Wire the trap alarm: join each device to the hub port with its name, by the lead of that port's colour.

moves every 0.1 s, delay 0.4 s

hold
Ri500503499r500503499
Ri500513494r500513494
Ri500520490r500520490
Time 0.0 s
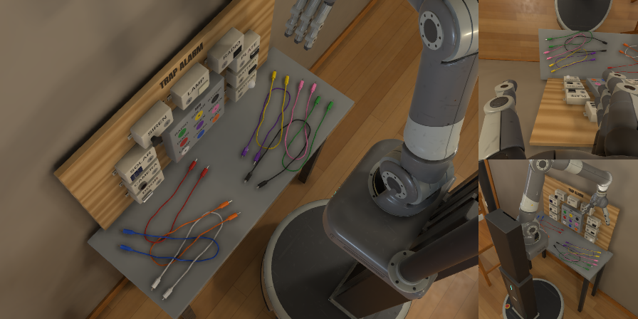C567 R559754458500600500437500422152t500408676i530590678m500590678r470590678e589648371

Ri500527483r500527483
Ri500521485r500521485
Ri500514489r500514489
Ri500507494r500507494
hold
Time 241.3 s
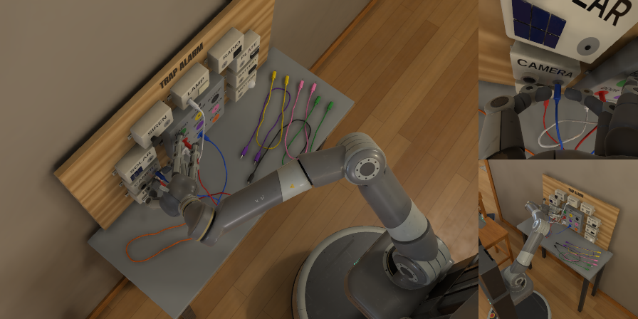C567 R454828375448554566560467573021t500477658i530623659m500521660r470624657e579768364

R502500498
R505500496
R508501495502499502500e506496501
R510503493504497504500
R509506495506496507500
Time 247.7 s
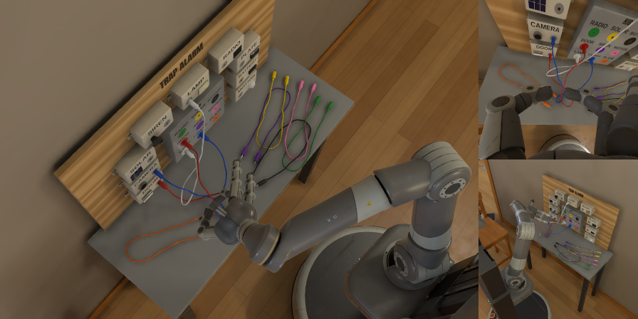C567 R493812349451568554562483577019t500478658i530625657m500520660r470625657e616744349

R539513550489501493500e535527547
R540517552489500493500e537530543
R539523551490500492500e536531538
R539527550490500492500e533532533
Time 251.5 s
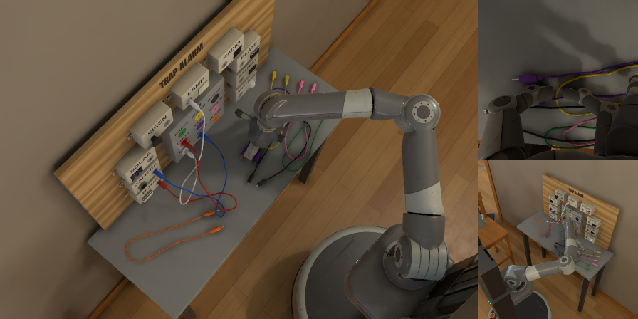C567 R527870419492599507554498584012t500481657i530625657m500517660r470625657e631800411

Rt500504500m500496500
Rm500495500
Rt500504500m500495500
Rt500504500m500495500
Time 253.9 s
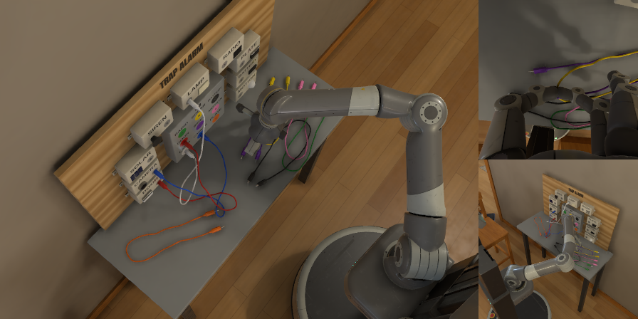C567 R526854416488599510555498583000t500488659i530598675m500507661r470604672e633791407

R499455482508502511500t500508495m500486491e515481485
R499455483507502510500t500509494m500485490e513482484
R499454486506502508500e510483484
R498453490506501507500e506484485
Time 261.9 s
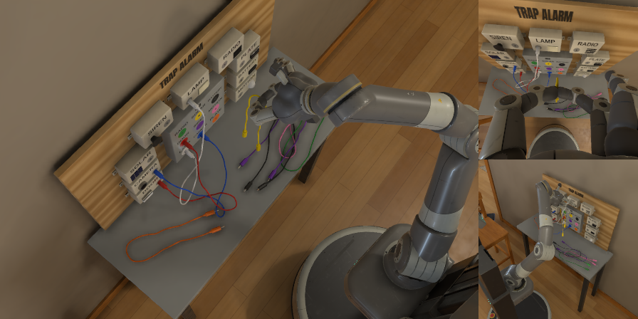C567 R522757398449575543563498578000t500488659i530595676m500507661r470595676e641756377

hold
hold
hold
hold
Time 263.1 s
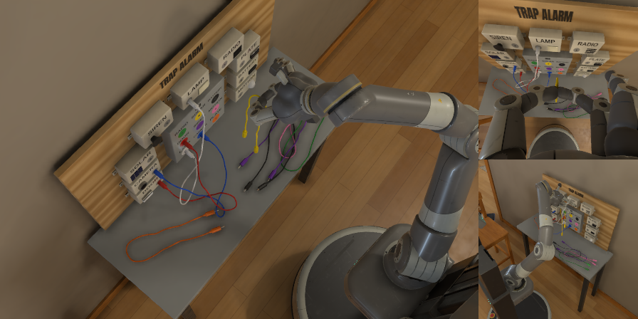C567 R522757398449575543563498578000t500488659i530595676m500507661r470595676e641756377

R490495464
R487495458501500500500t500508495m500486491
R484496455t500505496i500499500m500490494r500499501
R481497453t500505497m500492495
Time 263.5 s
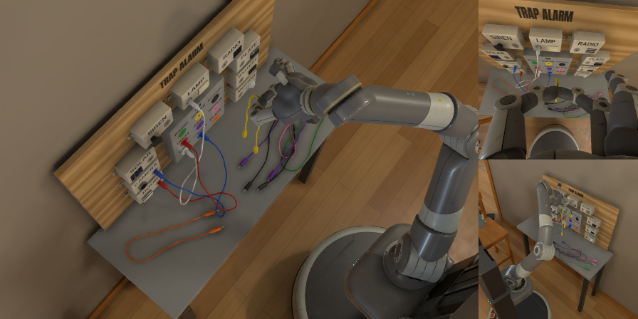C567 R522757396449575543563498578000t500488659i530595676m500507661r470595676e641756377

R477498455
R473499456i500501500
R471501457
R472501459m500491495r500501499
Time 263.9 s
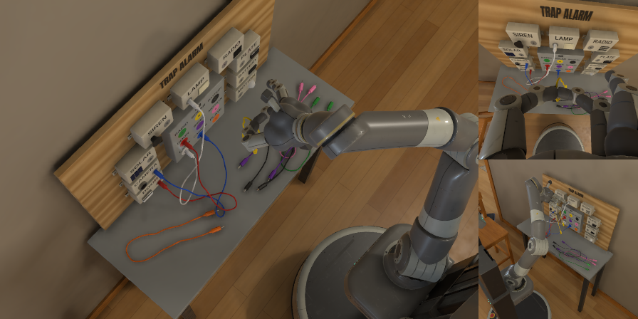C567 R516755379449574544563496578000t500488659i530594677m500507662r470595676e637749367

R477500467t500506496m500490493
R482501476t500507496m500488493
R485501481t500508495m500487492e488497481
R485501481t500505497i500499500m500491495r500499500e486499485
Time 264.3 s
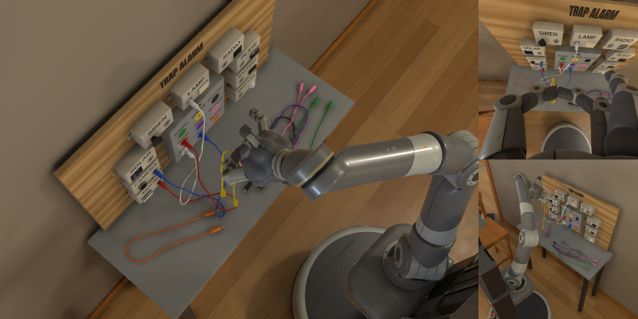C567 R505755359450574544563496577000t500488659i530595676m500507662r470594677e627743352

R485500479m500492495e481503496
R485501480e476506505
R484502481i500501500r500501500e473508508
R484502480e471509507
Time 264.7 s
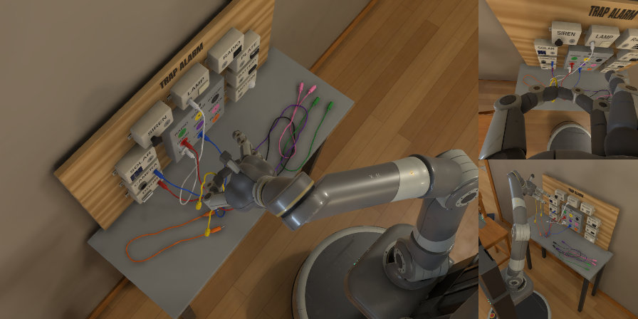C567 R497755347450574544563496577000t500488659i530595676m500507662r470595676e620741341

R482502478e467512504
R479503475e461515501
R477504472m500491494e459517496
R475505470e461516487
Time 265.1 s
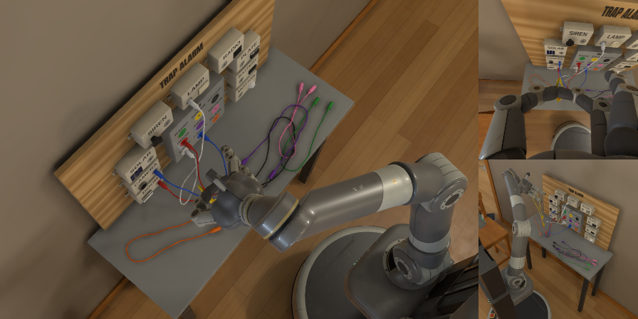C567 R490756338450574544563497578000t500488659i530594677m500507662r470594676e609743341

R474507469t500506496m500490493e464515479
R471510467t500507496m500488493e465517473
R469513465t500508495m500487492e464520469
R468517465m500486491e466522467
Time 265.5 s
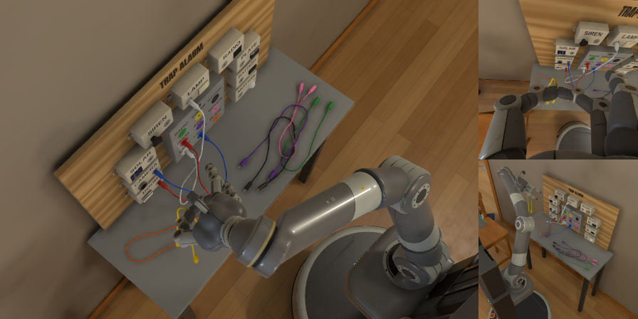C567 R481757327450574544563497578000t500488659i530595677m500507662r470595676e593749341

R469522466t500509494m500485490e470523467
R477530474
R488539486
R499544499
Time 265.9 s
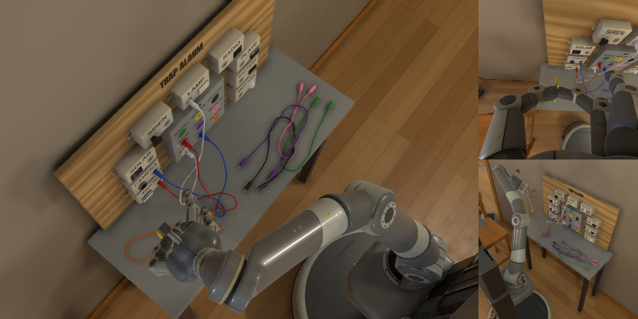C567 R469761312450575544563496577000t500488659i530595677m500507662r470595676e576758329

R507548506
R516545512500500500500e517490538
R524538519500501499500e522488536
R530532524499502499500e528486532
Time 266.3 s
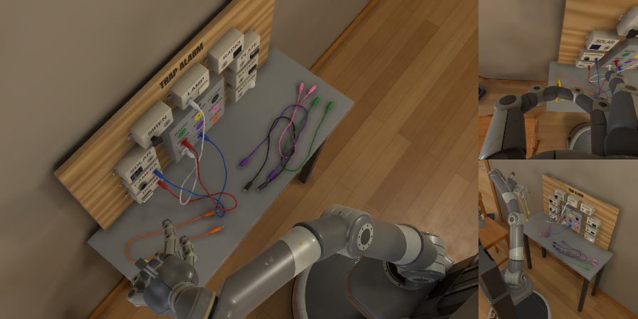C567 R459775301450574545563496577000t500488659i530595677m500507661r470594676e567765322

R532530526499503499500e530486527
R532529527499505499500e530487522
R532528528500506499500e528488517
R531529528500506499500e527489514
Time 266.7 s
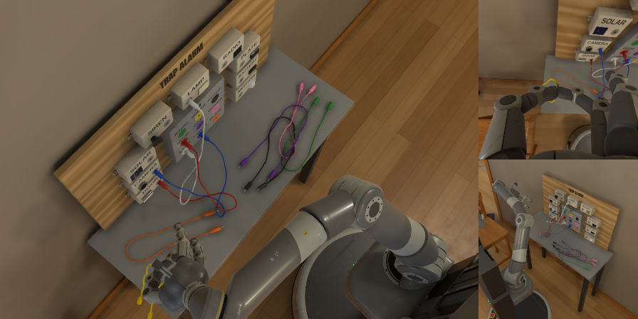C567 R465794306449573545564496577000t500488659i530595677m500507661r470594676e575760337

R530530528499506499500e525491512
R530530527499506498500e523493511
R530530527500506498500e521494509
R528532527500507499500e518495507
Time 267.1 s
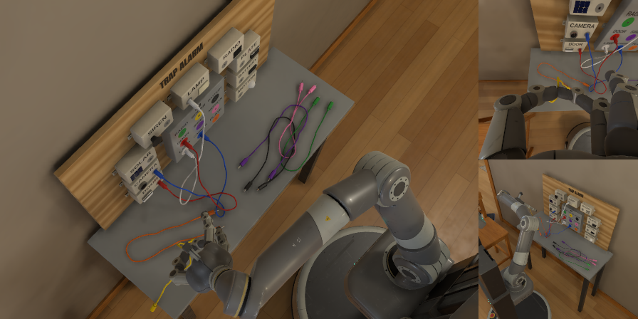C567 R479807318452573548568497573000t500488659i530595677m500507661r470594676e588754348

R526534527500507500500e515497507
R524536526500507499500e510499507
R521538524500507499500e504502507
R519541522500506499500e498504507
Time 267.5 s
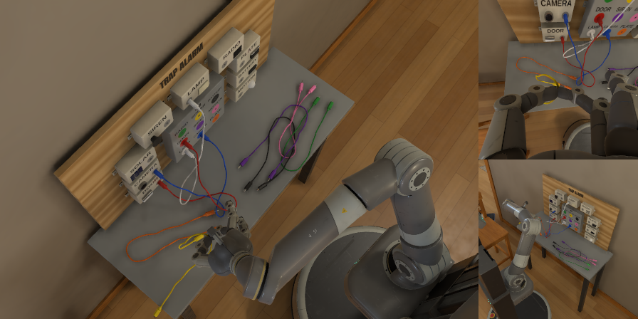C567 R492821330457574552575497567000t500488659i530595677m500507661r470594676e599750353

R517542522500506499500t500508495m500486491e494505508
R516541520500506500500t500507495m500488492e491507509
R514540517500504500500t500508495m500486491e490509511
R510534512t500509494m500485490e490509511
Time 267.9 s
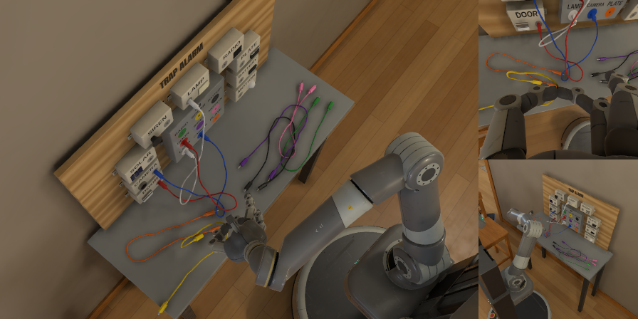C567 R503837342462574556581497558000t500488659i530595677m500507661r470594676e604750356

R506525509e492508509
R504515505
R502506502t500507496i500499500m500488493
Rt500505497m500492495r500499500
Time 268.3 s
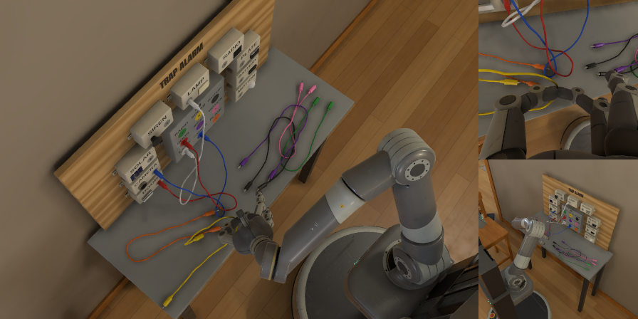C567 R510856351467574559585497552000t500488659i530595677m500507662r470594676e600753360

hold
hold
Ri500501500r500501500
hold
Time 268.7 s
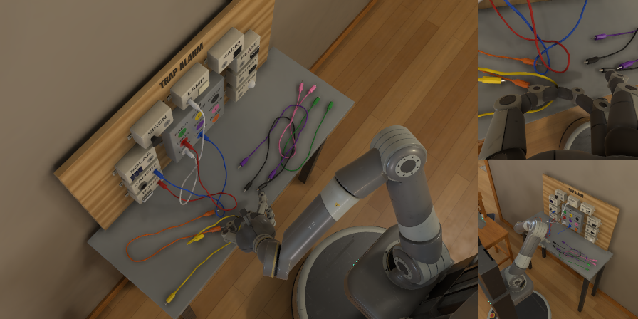C567 R511863354467574559585497552000t500488659i530594677m500507662r470595676e598755363

hold
hold
hold
hold
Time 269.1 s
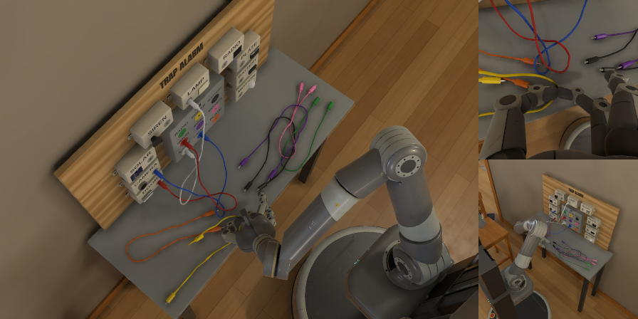C567 R511863354467574559585497552000t500488659i530594677m500507662r470594676e598755363

R497491497500499500500
R495480494500497500500
R492471491499496500500e514493497
R489466489499495500500e514494498
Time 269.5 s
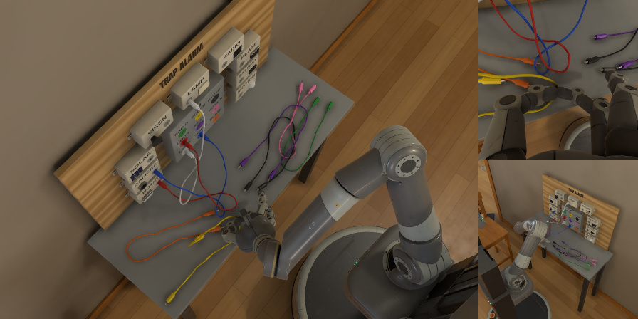C567 R511863354467574559585497552000t500488659i530595677m500507662r470595676e598755363

R487463487500494499500m500491494e512494497
R485461485500493500500m500492495e509494496
R484463484500493500500m500491494e506496497
R483463484500493500500t500506496m500490493e503498498
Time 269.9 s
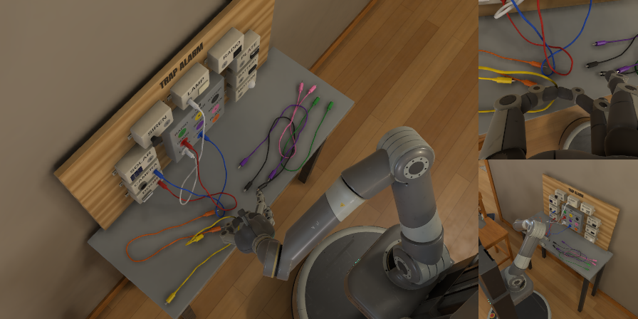C567 R509855351465574557583497555000t500488659i530595677m500507662r470595676e602753361

R482464482500493500500m500491494e500500498
R481465482500493500500t500505497m500492495r500499500e497500498
R480466481500493501500t500506496m500490494e493501497
R478468480500493501500t500505497m500492495e489502496
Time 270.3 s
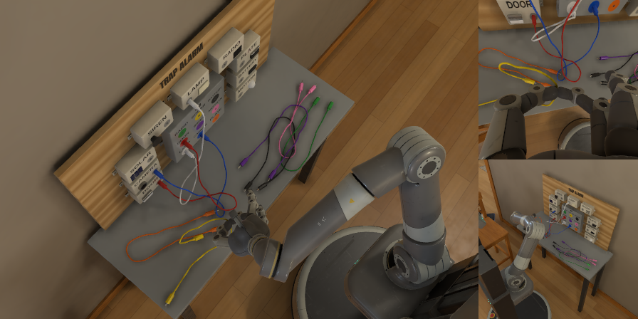C567 R503839344460575553577496563000t500488659i530595677m500507662r470595676e606750360

R476472478500494500500t500506496m500490494e483503493
R474476476500495500500t500505497m500491495e478504489
R472481472500497501500e473506486
R471484471500498501500e469508484
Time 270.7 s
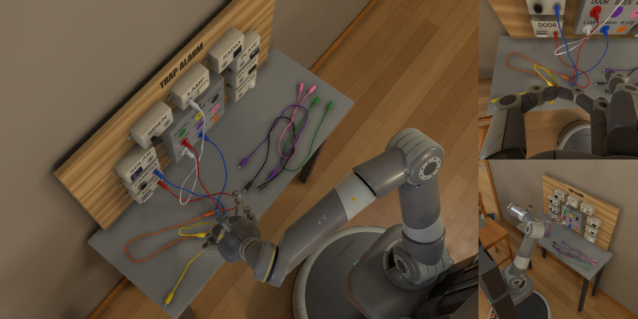C567 R495823336455575549570496571000t500488659i530595677m500507662r470594676e605751359

R470487470500498501500t500506496m500490494r500501500e468510482
R470490469500498501500m500489493e467512480
R471494468t500507495m500488492e466515478
R471497467t500508495m500486491e467516476
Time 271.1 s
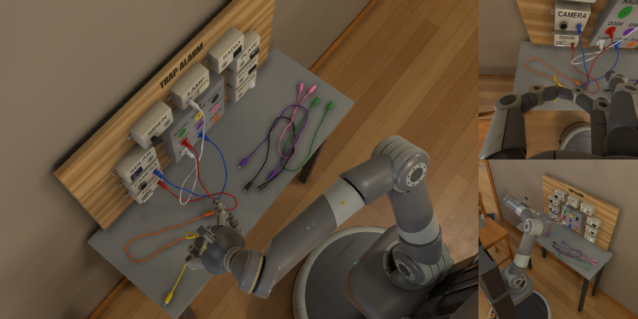C567 R483812325452575545565496576000t500488659i530595677m500507662r470594676e595753354

R471498467t500509494m500485490e468518473
R471498467e469519471
R473499469e472520470
R476499472
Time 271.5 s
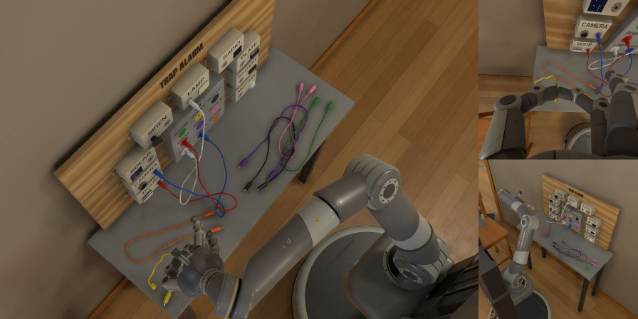C567 R470808311451575544563496577000t500488659i530595677m500507662r470595676e580758345

R482500478
R487500484
R493499492
Rt500507496i500499500m500488493r500499500
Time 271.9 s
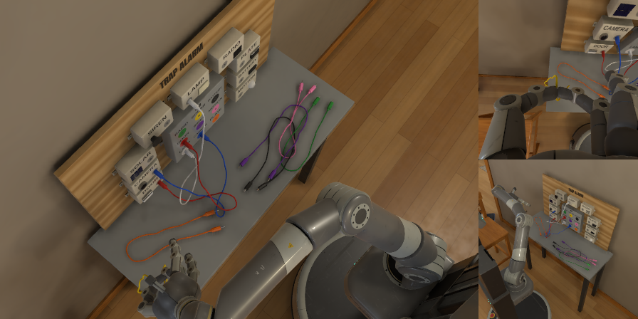C567 R458807297451575544563496577000t500488659i530595677m500507661r470595676e566767331

Rt500505497m500492495
hold
hold
Ri500501500
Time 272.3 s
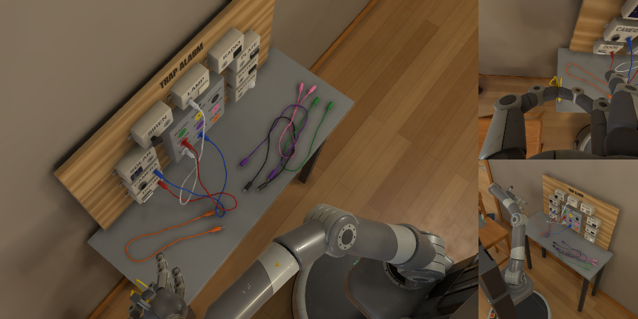C567 R452807289451575544563496577000t500488659i530595677m500507661r470595676e560772322

hold
hold
hold
Rr500501500
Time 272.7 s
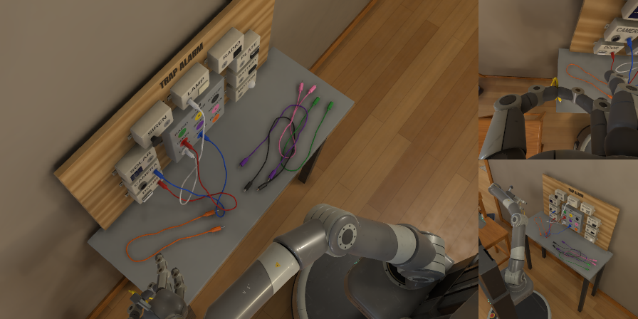C567 R452807289450575544563497578000t500488659i530593677m500507662r470594676e560772322

hold
hold
hold
hold
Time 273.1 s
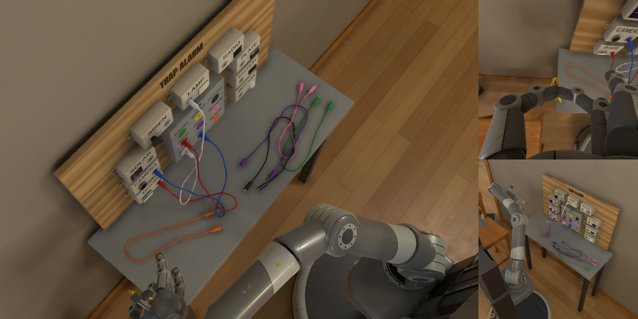C567 R452807289450575544563497578000t500488659i530595677m500507662r470594676e560772323

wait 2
R506500507
R513499514501499500500
R520498522m500491495
R523499525t500506496m500490493e522482530
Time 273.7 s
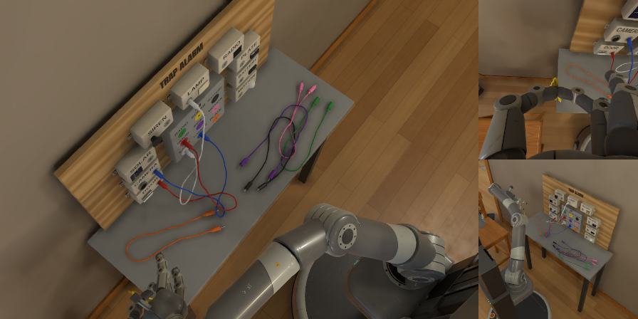C567 R452807289450575544563497578000t500488659i530595677m500507662r470595676e560772323

R525500528500500500500t500505497m500491495e525482531
R526501529t500506496m500490493e528483528
R527505529500502500500t500507496m500488493e528484523
R526510529500503499500t500508495m500487492e526486520
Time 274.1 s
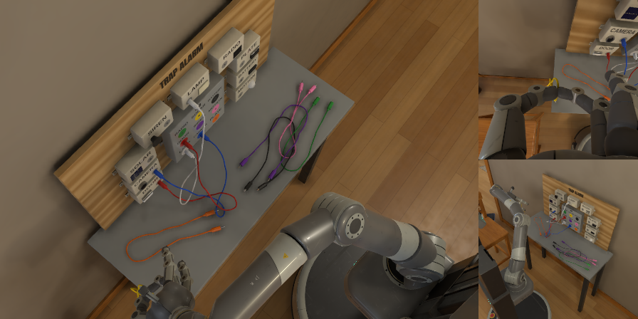C567 R457807295449574544562496578000t500488659i530594677m500507662r470595676e565767329

R525513528499504499500m500486491e524488516
R524515526499505499500t500509494m500484490e523490513
R524516526500505499500e522491511
R524517525500505499500e522491510
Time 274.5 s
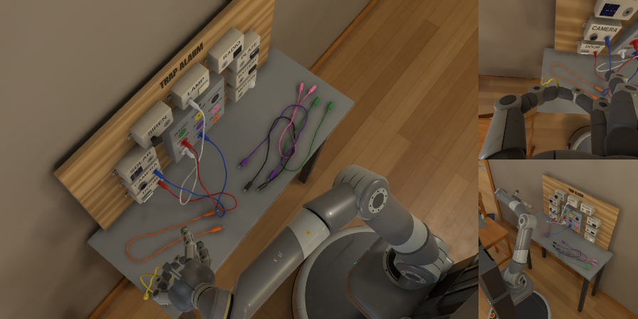C567 R468808307448573544563497578000t500488659i530594677m500507662r470595676e577759342

R524519525500505499500t500508495m500486491e520492509
R524521524500505499500t500509494m500485490e519493508
R523522523500506499500t500508495m500486491r500499500e517495506
R522523522500506500500t500509494m500485490e514496505
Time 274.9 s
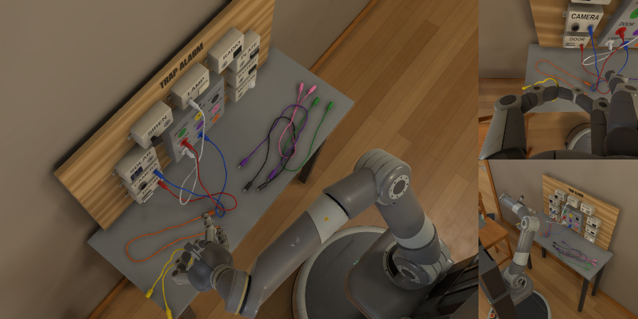C567 R479815319452574547568497574000t500488659i530594677m500507662r470595676e588754349

R521524522500506500500
R521525521500505499500t500507496m500488493
R520527520500505499500t500506496i500499500m500490493
R519528520500506500500t500505497m500492495e505500506
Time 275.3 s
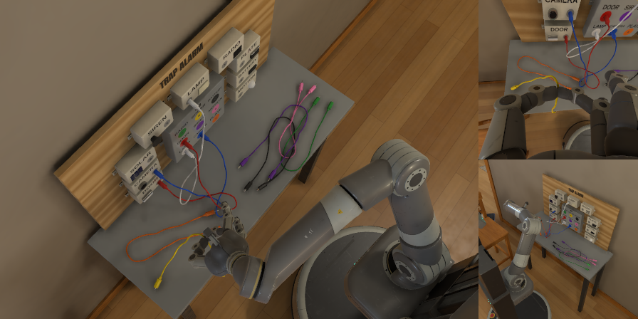C567 R489824330456574551573497568000t500488659i530594677m500507662r470594676e597751353

R519528519500506500500e503502507
R518529519500505499500i500501499
R517531517500504499500
R516532516500504500500
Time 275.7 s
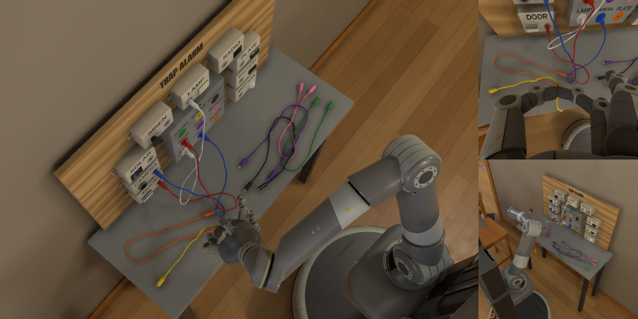C567 R498835340460574554578497562000t500488659i530594677m500507662r470594676e603749354

R514531514500504500500r500501500e493506508
R512528510t500506496m500490494e491508510
R508523507500502500500t500505497m500491495
R506516504
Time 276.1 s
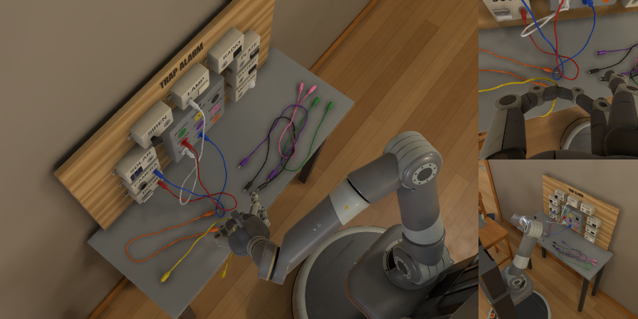C567 R506848348464574557583497556000t500488659i530594676m500507662r470594676e603750357

R503508502
hold
R500500500
hold
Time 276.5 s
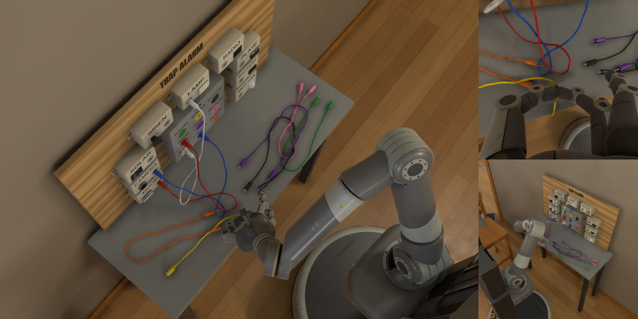C567 R511861353466574559585497552000t500488659i530594676m500507662r470595676e600753360

hold
hold
hold
hold
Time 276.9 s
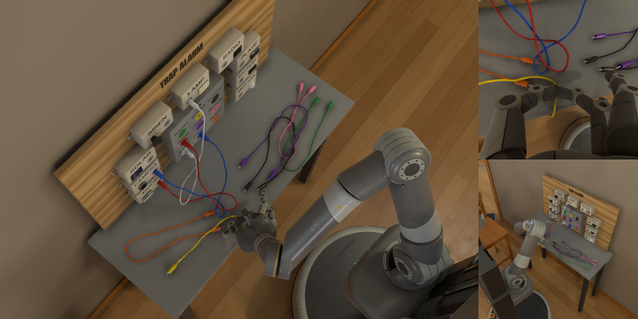C567 R512863354467574559585497552000t500488659i530594676m500507662r470595676e599753360

hold
hold
hold
hold
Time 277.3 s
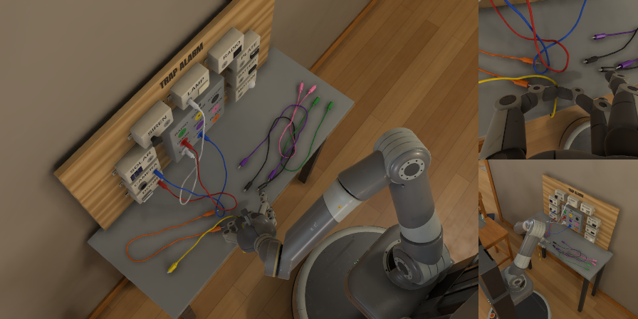C567 R512863354467574559585497552000t500488659i530594676m500507662r470595676e599753360

hold
hold
hold
hold
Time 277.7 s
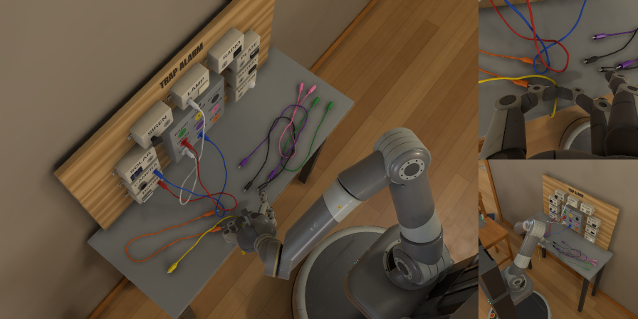C567 R512863354467574559585497552000t500488659i530594676m500507662r470595676e599753360

hold
hold
hold
hold
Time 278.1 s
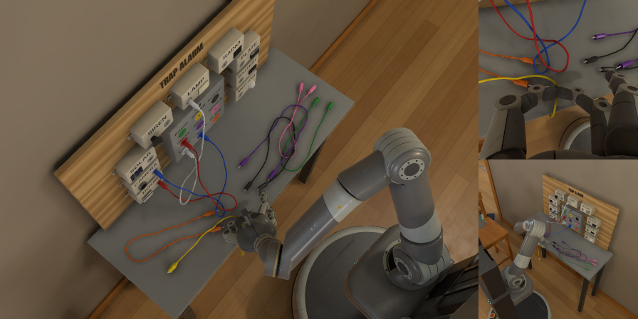C567 R512863354467574559585497552000t500488659i530594676m500507662r470595676e599753360

hold
hold
hold
hold
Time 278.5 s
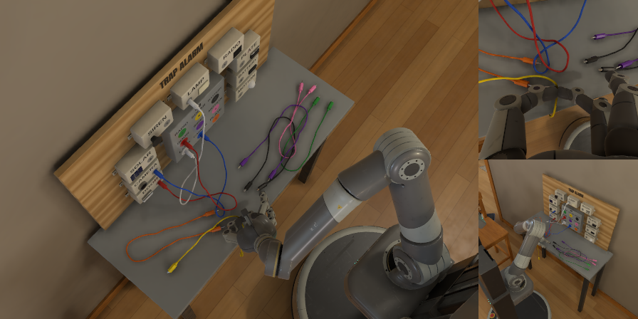C567 R512863354467574559585497552000t500488659i530594676m500507662r470595676e599753360

hold
hold
hold
R497492496500499500500
